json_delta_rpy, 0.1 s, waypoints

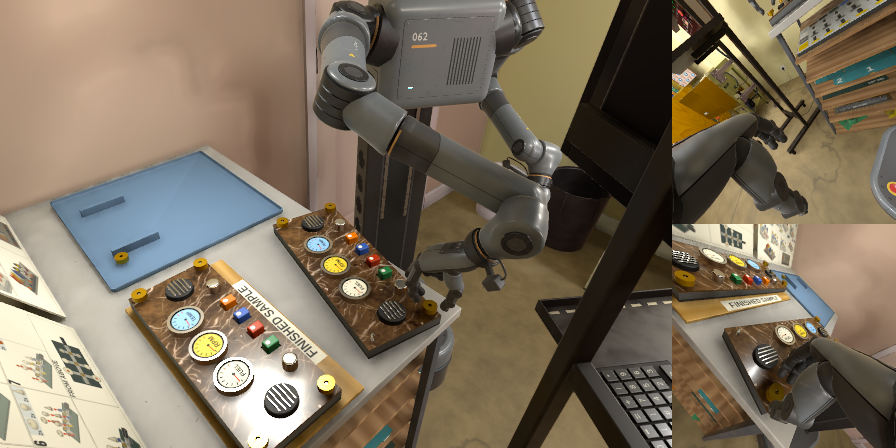R 565 -179 946, 0 1 -100, -72 -69 0, 34, tips 17 21 123, 26 72 124, 6 72 124, -13 40 66. L 252 250 782, 0 0 -100, -87 50 0, 80, tips 17 2 123, 28 -94 124, 6 -95 125, -17 -96 121. Base. Camera 1065 -492 1533, -77 20 -60, 24 97 1

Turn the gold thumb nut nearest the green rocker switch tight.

{"right": {"position": {"x": 1.1, "y": 2.0, "z": -13.1}, "rotation": {"roll": 0.0, "pitch": 0.0, "yaw": -0.6}, "grip": 0.18, "thumb": {"thumb_x": 0.0, "thumb_y": 11.0, "thumb_z": 0.0}, "index": {"index_x": -1.0, "index_y": -10.0, "index_z": 0.0}, "middle": {"middle_x": 0.0, "middle_y": -11.0, "middle_z": 0.0}, "ring": {"ring_x": -0.2, "ring_y": -0.2, "ring_z": -0.1}}, "left": {"position": {"x": 0.3, "y": 0.2, "z": 0.1}, "thumb": {"thumb_x": 0.4, "thumb_y": 0.4, "thumb_z": 0.3}, "index": {"index_x": 0.1, "index_y": 0.2, "index_z": 0.0}, "middle": {"middle_x": 0.0, "middle_y": 0.6, "middle_z": 0.0}, "ring": {"ring_x": 0.5, "ring_y": 0.1, "ring_z": 0.0}}}
